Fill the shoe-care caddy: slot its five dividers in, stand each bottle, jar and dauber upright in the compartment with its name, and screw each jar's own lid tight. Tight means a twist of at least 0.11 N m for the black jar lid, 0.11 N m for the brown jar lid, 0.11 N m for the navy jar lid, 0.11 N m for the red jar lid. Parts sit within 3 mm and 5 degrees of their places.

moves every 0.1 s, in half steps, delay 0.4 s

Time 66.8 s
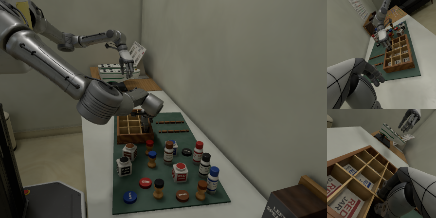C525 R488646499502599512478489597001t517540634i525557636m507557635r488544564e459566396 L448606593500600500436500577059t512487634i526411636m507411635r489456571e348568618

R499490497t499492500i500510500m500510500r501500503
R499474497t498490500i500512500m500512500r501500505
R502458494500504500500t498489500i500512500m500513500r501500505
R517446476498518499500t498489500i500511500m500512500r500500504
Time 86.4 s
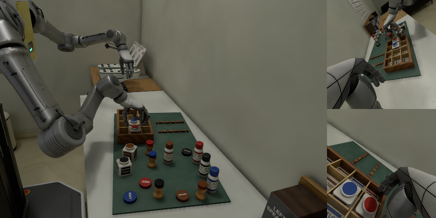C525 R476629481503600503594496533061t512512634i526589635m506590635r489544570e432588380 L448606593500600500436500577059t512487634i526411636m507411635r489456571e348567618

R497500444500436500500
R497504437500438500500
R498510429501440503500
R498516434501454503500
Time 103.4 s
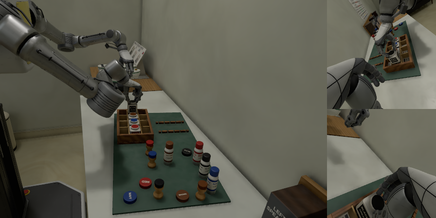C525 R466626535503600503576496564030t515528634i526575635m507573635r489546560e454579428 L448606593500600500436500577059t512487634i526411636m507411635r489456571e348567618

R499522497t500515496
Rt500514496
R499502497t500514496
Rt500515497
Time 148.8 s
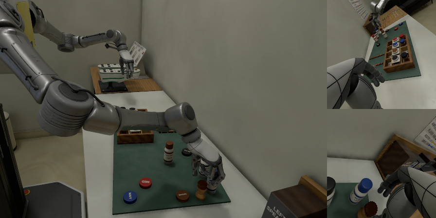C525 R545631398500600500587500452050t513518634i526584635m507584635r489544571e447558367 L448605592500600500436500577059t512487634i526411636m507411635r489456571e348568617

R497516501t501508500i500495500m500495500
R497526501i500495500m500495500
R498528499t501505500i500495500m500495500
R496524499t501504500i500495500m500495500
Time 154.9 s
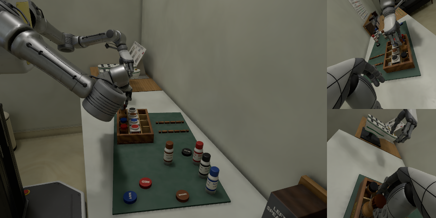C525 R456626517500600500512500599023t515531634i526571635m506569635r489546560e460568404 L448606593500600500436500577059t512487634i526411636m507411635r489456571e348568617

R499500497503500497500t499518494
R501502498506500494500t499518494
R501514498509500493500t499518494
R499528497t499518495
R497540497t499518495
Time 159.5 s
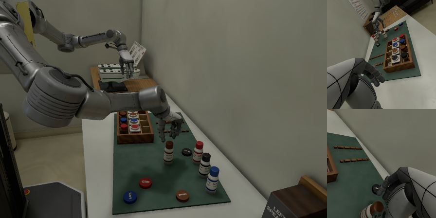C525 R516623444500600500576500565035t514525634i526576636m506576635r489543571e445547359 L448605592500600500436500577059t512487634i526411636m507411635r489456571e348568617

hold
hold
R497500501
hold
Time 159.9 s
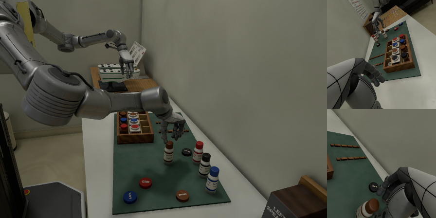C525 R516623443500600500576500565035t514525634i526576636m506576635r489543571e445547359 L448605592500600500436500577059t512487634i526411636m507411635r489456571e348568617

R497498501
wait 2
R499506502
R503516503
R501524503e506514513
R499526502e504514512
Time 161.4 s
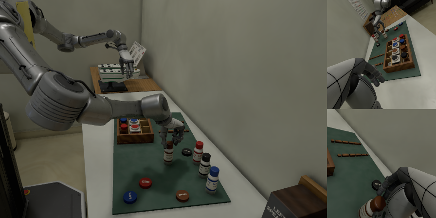C525 R517630444500600500576500565035t514525634i526576636m506576635r489543571e446552361 L448605592500600500436500577059t512487634i526411636m507411635r489456571e348568617

Rt501504500i500494500m500495500
Rt500499500i500499500m500494500
Rm500494500
Rm500494500
Rt501507499i499495499m500499499r500500499
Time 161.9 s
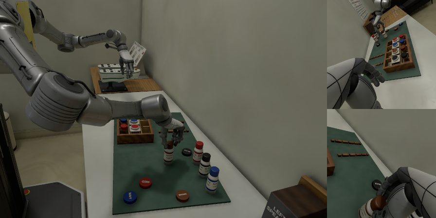C525 R517631444500600500576500565028t515528634i526572636m507572636r489543571e446552361 L448605592500600500436500577059t512487634i526411636m507411635r489456571e348568617

Rt501512498i499494499m500499498r500500497
Rt501509498i500496499
Rt501509498i500495498m500497498r500500497
R498496499t501509498i499494498m499496498r500500497
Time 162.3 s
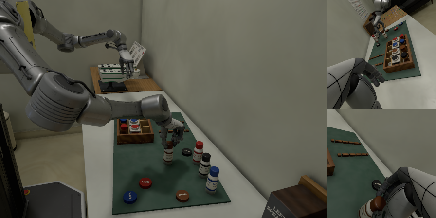C525 R517631444500600500576500565027t515526634i526571636m507567636r489543571e446552361 L448605592500600500436500577059t512487634i526411636m507411635r489456571e348568617

R498480499t501510498i499493499r500500497
R497460503t501511498i499493499r500500497
R492436516t501512497i499493498m500496499r500501497
R484422533t501512497i498492497r500501497
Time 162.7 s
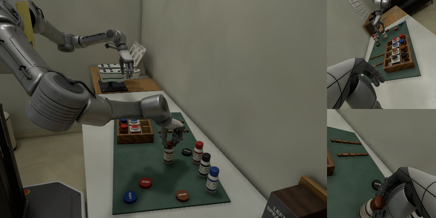C525 R517631444500600500576500565024t515529634i526570635m507569635r489543568e446552361 L448605592500600500436500577059t512487634i526411636m507411635r489456571e348568617

R473422558t501513496i498491497m500495498r500501497
R462438582t501514496m500495498r500501498
R457456597500498500500t501514497
R454470600t501514497r500502499e536522555
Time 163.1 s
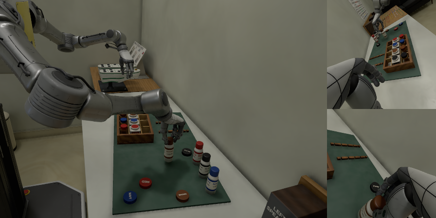C525 R516624445500600500576500565024t515529634i526570636m506568635r489544564e446548360 L448605592500600500436500577059t512487634i526411636m507411635r489456571e348568617

R452480604500498500500t501514497e537526564
R452488606500496500500t501514497
R452492604t501514497
R452496604t501514497
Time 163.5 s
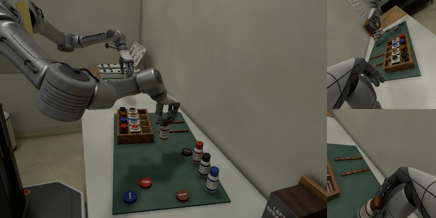C525 R509610463500600500575500566024t515529634i526570636m506568635r489545561e452549368 L448605592500600500436500577059t512487634i526411636m507411635r489456571e348568617

R452498604500498500500t501514496m500496499
R452498604t501514496e525530592
R450498603500498500500t501514496e521526597
R452500604t500514496e516528599
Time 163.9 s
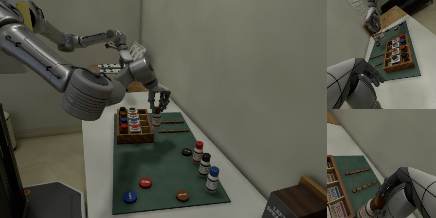C525 R499608485500600500574500567023t515529634i526570636m506568635r489547560e459556383 L448605592500600500436500577059t512487634i526411636m507411635r489456571e348568617

R454510598502498501500t500514496e507530598
R458520587t500514496e499530587
R472528556501498498500t500514496e492526557
R486534522t500514496e490524528
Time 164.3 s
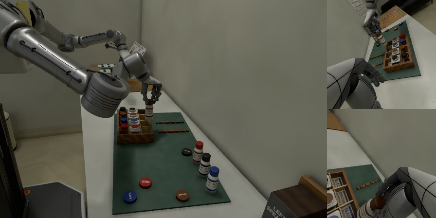C525 R490608507500600499574500568023t515529634i526570636m506568635r489547560e463562403 L448605593500600500436500577059t512487634i526411636m507411635r489456571e348568617

R497524501t500514496e492516506
R499508496t500514496e497506501
Rt500514496e499500502
Rt500514496
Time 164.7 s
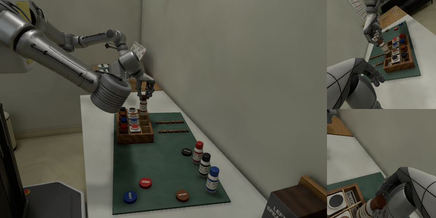C525 R483614522500600499573500569023t515529634i526570636m506568635r489547560e462568416 L448606593500600500436500577059t512487634i526411636m507411635r489456571e348568617

Rt500514496
R499500496503500499500t500514496
R502506494505500498500t500514496i498490497
R502518494t500514496
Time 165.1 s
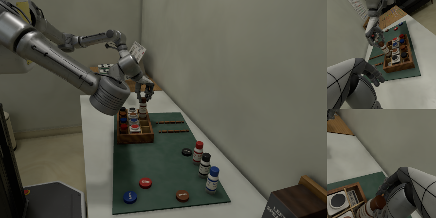C525 R483616522500600500573500569023t515529634i526570636m506568635r489547560e461569416 L448605593500600500436500577059t512487634i526411636m507411635r489456571e348568617

R499532496t500514497
R499542497t500514497
R498542499t500514497
R499534497t500514496
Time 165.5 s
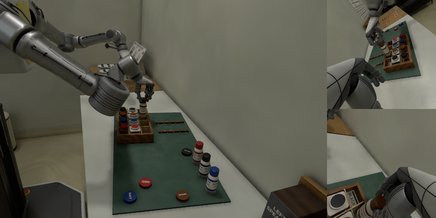C525 R483617522501600502573498569023t515529634i526570636m506568635r489547560e460570414 L448606593500600500436500577059t512487634i526411636m507411635r489456571e348568617

R499522497t500514496
Rt500514496
R497502497t499514496i499490497
Rt499514496
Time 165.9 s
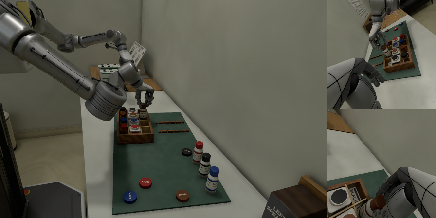C525 R483626522501600502573498569024t515529634i525570636m506568635r489547560e457575415 L448606593500600500436500577059t512487634i526411636m507411635r489456571e348568617

Rt499514497
Rt499510498i499493498m500497499
R499500497t500503499i499498499m500499499
R499502497t500500499i500501500m500501500
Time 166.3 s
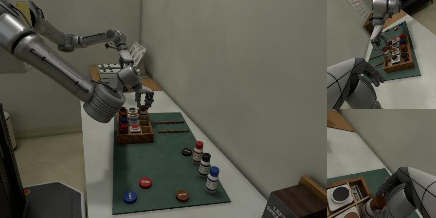C525 R483628522501600502573498569023t515529634i526570636m506568635r489547560e457575415 L448605593500600500436500577059t512487634i526411636m507411635r489456571e348568617

Rt500499500
Ri500501500m500501500
Rt500499500m500501500
Rt500498500i500503500m500503500
R499496497t499494500i500508500m500508500r500499503
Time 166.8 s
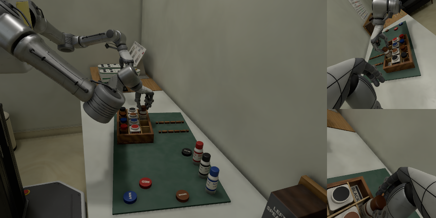C525 R483628522501600502573498569026t515528634i526571636m506569635r489547560e457576415 L448606593500600500436500577059t512487634i526411636m507411635r489456571e348568617

R499490497t499491500i499510500m500511500r500499506e508490503
R499474497t498491500i499510500m500512500r500499506e514482503
R502460494t499495500i500505500r500499506
R520452473500502500500r500498505
R542454449500504500500
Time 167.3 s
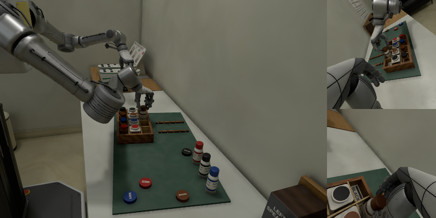C525 R483628522501600502573498569033t514525634i526575636m506573635r489546561e457576415 L448606593500600500436500577059t512487634i526411636m507411635r489456571e348568617

R560468428500508500500
R565484419499508502500r500500501
R568494416499510502500e503468439
R571498415500512500500e501470445
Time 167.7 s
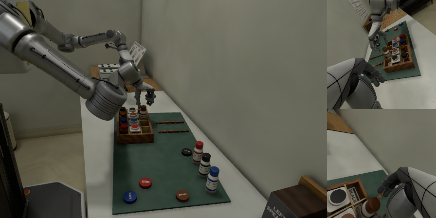C525 R485621520502600502573498568051t513517634i526584636m507585635r489544569e459572413 L448606593500600500436500577059t512487634i526411636m507411635r489456571e348568617

R571498415500514500500
R571498415498516499500
R570498417498516499500
R570498417500518500500
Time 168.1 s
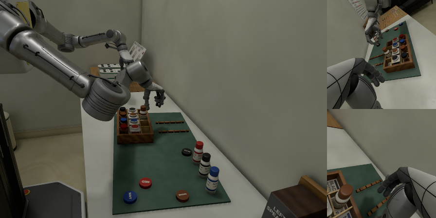C525 R500617503501600501578498563052t513517634i526584636m507585635r489544571e460564397 L448605592500600500436500577059t512487634i526411636m507411635r489456571e348568617

R568500416500518500500e497478467
R571498415500518500500
R570496417500516500500
R568498416500514500500
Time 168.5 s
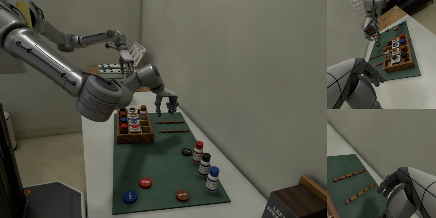C525 R513617488501600501583499555052t513517634i526584636m507585635r489544571e459561390 L448605593500600500436500577059t512487634i526411636m507411635r489456571e348568617

R568498416498512499500
R568502418498510499500
R566508422498510499500e503484497
R559516430501508498500e506490502
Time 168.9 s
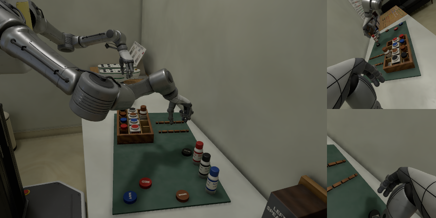C525 R529617469500600501590500544052t513517634i526584636m507585635r489544571e458555381 L448605592500600500436500577059t512487634i526411636m507411635r489456571e348568617

R542522449e504502508
R522524469
R507516487498502499500
hold
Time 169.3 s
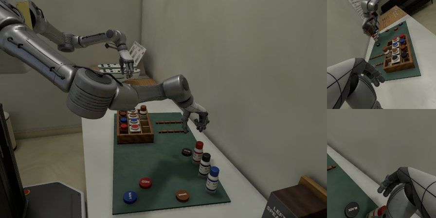C525 R542618454500600500593500538052t513517634i526584636m506585635r489544571e458552380 L448605592500600500436500577059t512487634i526411636m507411635r489456571e348568617

hold
hold
R500506500t501504500i500496500m500497500
R502514501t501505500i500494500m500496500
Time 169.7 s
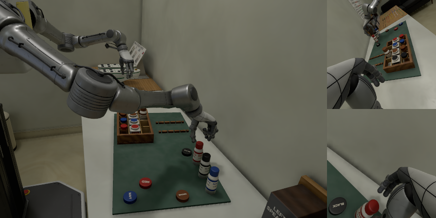C525 R548623446500600500593500536052t513517634i526584636m506585635r489544571e458553380 L448605592500600500436500577059t512487634i526411636m507411635r489456571e348568617

R499524502m500496500
R497528501t501504500i500494500m500496500
R498524499t501504500i500494500m500496500
R498516499i500494500m500496500
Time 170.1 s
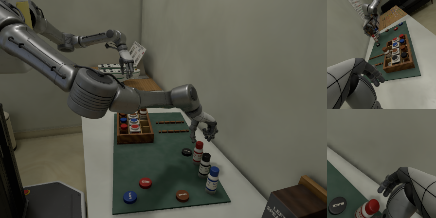C525 R549624447500600500594500535048t513519634i526582636m506583635r489544571e459554381 L448605592500600500436500577059t512487634i526411636m507411635r489456571e348568617

R498508499t501503500i500494499m500496500
R498504499t501503500i500494499m500496500
Rt501504500i500495500m500496500
Rt500501500i500501500m500496500
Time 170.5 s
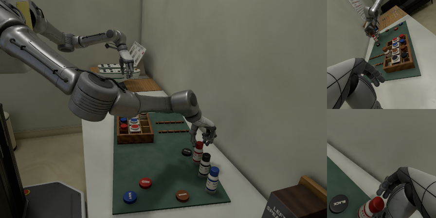C525 R549629447500600500594500535036t514524634i526574636m506578635r489544571e458557383 L448605592500600500436500577059t512487634i526411636m507411635r489456571e348568617

Rt500499500m500496500
Rm500496500
Rm500496500
Ri500501500m500496500
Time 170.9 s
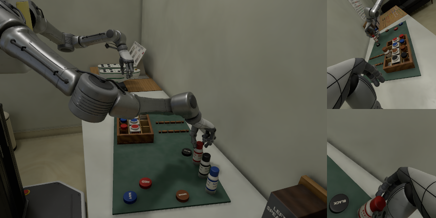C525 R549631447500600500594500535029t515526634i526569635m506574635r489544571e458557383 L448605592500600500436500577059t512487634i526411636m507411635r489456571e348568617

Rm500496500
R496494499m500496500
R496480499t500504500i499499500m500500499
R496460501t501509499i499497500m500499499r500500498
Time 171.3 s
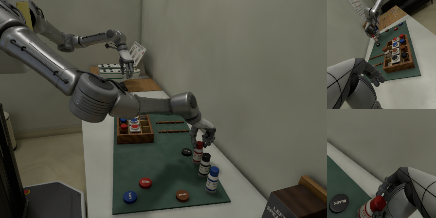C525 R549631447500600500594500535028t514525634i526571635m506569635r489544571e458557383 L448605592500600500436500577059t512487634i526411636m507411635r489456571e348568617

R487434508t501508499m500499499r500500497
R469418521t500506499i500497500m500498500r500500497
R445422536500498500500t500505499i500496499m500497499r500500497
R424438552t500498501i501500500m500501501r500500503e500478483
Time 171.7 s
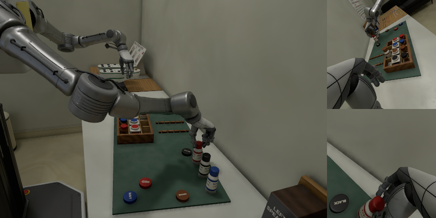C525 R549628447500600500594500535025t515527634i526571635m506565635r489544571e458556382 L448605592500600500436500577059t512487634i526411636m507411635r489456571e348568617

R412458562t500500501i500497500m500498501
R418474558501498503500t500501501m500498501
R450490533t501504500i500496500m500496500
R481496510t501504500i500496500m500495500
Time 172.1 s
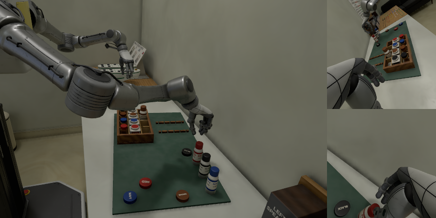C525 R543615451501600500593499536015t516534633i525568635m506563634r489544568e458551378 L448605592500600500436500577059t512487634i526411636m507411635r489456571e348568617

Rt501504500i500496500
Rt501503500i500496500m500496500
R499498497500500500500t501504500i500496500m500497500
Ri500496500
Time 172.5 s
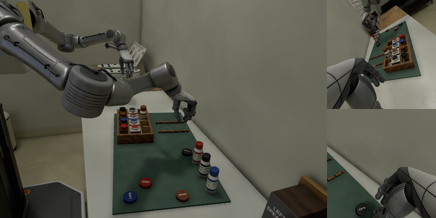C525 R528609461501600500593499536012t516535634i525565635m506561635r489544571e457551376 L448605593500600500436500577059t512487634i526411636m507411635r489456571e348568618

R505502493t499496500i500505500m500509500
R521506482t499492500i500510500m500513500
R542514466t498489500i500513500m500515500
R562520450t498489500i500512500m500512500
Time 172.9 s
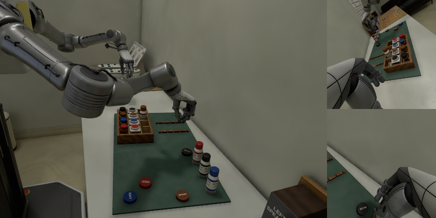C525 R528609461500600500593500537002t517540634i526560635m506556635r489544572e457550376 L448605592500600500436500577059t512487634i526411636m507411635r489456571e348568617

R571530445t498489500i500511500m500511500
R570540446t498489500i500511500m500511500
R553548457t498490500i500510500m500510500
R528544476499502497500i500506500
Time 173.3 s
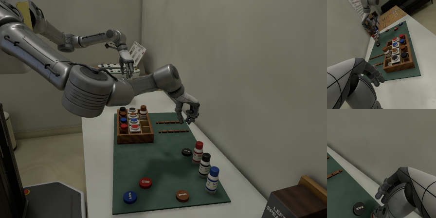C525 R533611458500600500593500537018t516534634i526568635m506568635r489544572e457550376 L448605592500600500436500577059t512487634i526411636m507411635r489456571e348568617

R510532491
R499516496t500499500
hold
hold
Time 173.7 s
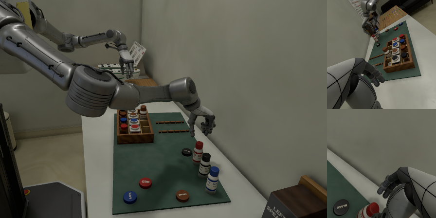C525 R548620447499600500593501537049t513519634i526583635m506584635r489544572e458553380 L448605592500600500436500577059t512487634i526411636m507411635r489456571e348568618

hold
R499506502t501504500i500497500m500497500
R501514503t501505500i500495500m500495500
R499522502t501505500
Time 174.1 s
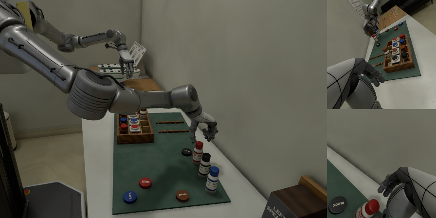C525 R548623446500600500593500536052t513517634i526584635m506585635r489544572e458554380 L448605592500600500436500577059t512487634i526411636m507411635r489456571e348568617

R498526499t501504500i500496500m500495500
R498524499t501504500i500496500m500495500
R498516499t501504500i500496500m500495500
R498508499t501504500i500496500m500495500
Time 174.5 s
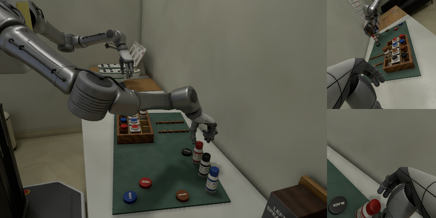C525 R549626447500600500593500536043t514521634i526580635m506581635r489544572e458556382 L448605592500600500436500577059t512487634i526411636m507411635r489456571e348568617

R496504499t501504500i500496500m500495500
Rt501504500i500496500m500495500
R498500499t501504500i500496500m500495500
Rt501504500i500496500m500495500e506494506
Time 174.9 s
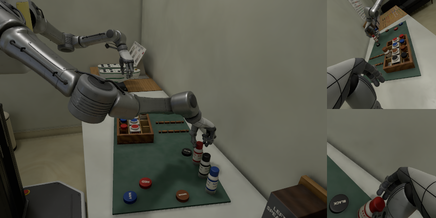C525 R549630447500600500593500536033t514526634i526575635m506575635r489544572e458558383 L448605592500600500436500577059t512487634i526411636m507411635r489456571e348568617

Rt500499500i500501500m500495500
Rt501507498i499498499m500498499r500500499
R498498499t501515496i499495498m500496497r500500497
Rt501515497m500497498
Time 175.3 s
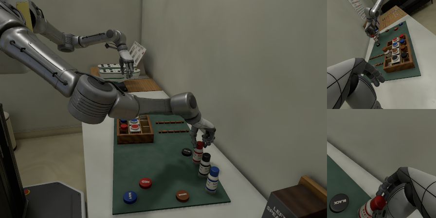C525 R549631447500600500593500536026t515528634i526572635m506569635r489544572e458558383 L448605592500600500436500577059t512487634i526411636m507411635r489456571e348568618

Rt501513497i499494499m500495498r500500497
Rt501512497i499493499r500500497
Rt501512497m500494498r500500497
Rt501512497i499492498r500500497
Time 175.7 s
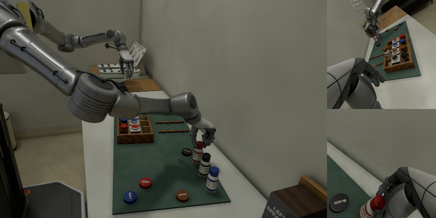C525 R549631447500600500593500536024t515530634i526572635m506569635r489544569e458557383 L448605592500600500436500577059t512487634i526411636m507411635r489456571e348568618

R498494499t501513497r500501497
R498480499t501513497r500501497
R496460501t501514496r500501497
R485434507t501514496
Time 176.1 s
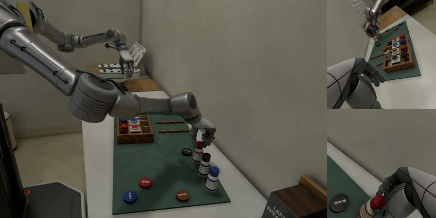C525 R549631447500600500593500536023t515530634i525572635m506568635r489544566e458557383 L448605592500600500436500577059t512487634i526411636m507411635r489456571e348568618

R469418521t501515496i499491498m500493498r500501498
R449422537500498500500t501517495i499490497m500492497
R427438550t501517495r500502499
R415456561t501517495
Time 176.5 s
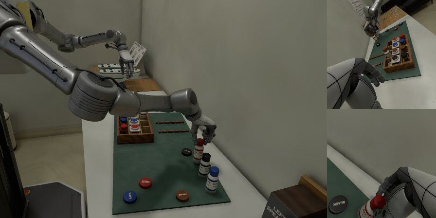C525 R548623447500600500593500536023t515531634i525571635m507568635r489545562e458554380 L448605592500600500436500577059t512487634i526411636m507411635r489456571e348568618

R408470567499498502500t501517495e501500503
R403484569501496503500t501517495
R404492568t501517495
R404496568499496502500t501517495
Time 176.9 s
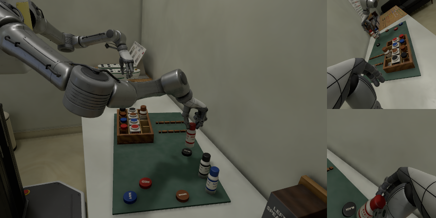C525 R535610457501600500593499536023t515531634i526571635m507568635r489547560e457550376 L448605592500600500436500577059t512487634i526411636m507411635r489456571e348568618

R403498569499496502500t501517495
R403502569t501517495
R403504569499498502500t501517495e507532545
R409512565t501517495e506534549
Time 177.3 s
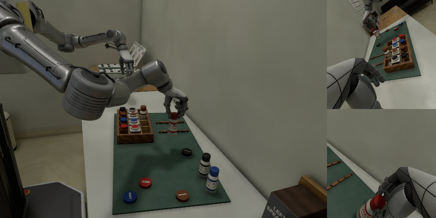C525 R518608469501600500593499538023t515531634i526571635m507568635r489547560e457552377 L448605592500600500436500577059t512487634i526411636m507411635r489456571e348568618

R418520558t501517495e501540549
R444532537499498502500t501517495e496538535
R475534517t501517495e494526517
R493524502t501517495e494514506
